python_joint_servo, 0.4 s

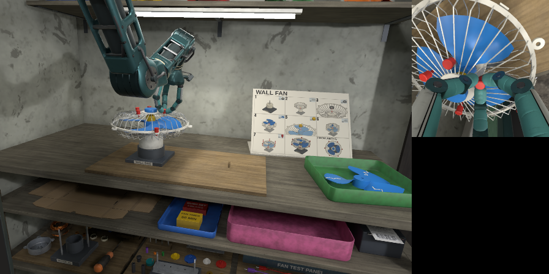R joints -37 23 95 32 -85 152, 397 348 204, -13 13 -98, -26 -96 -9, 8, tips 0 -12 152, 10 6 152, -12 7 152. Torso joints 835. Base. Camera 13 -514 370, 53 81 -27, 84 -54 5
arm.servo_j([-0.651, 0.408, 1.666, 0.560, -1.479, 2.660])
arm.gripper.move(0.008)
arm.move_thumb(0.000, -0.012, 0.152)
arm.move_index(0.010, 0.006, 0.152)
arm.move_middle(-0.012, 0.007, 0.152)
torso.move(0.835)
base.move(0.000, 0.000, 0.000)

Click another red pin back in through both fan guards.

arm.gripper.move(0.030)
arm.move_thumb(0.000, 0.015, 0.132)
arm.move_index(-0.025, -0.014, 0.120)
arm.move_middle(0.023, -0.013, 0.120)
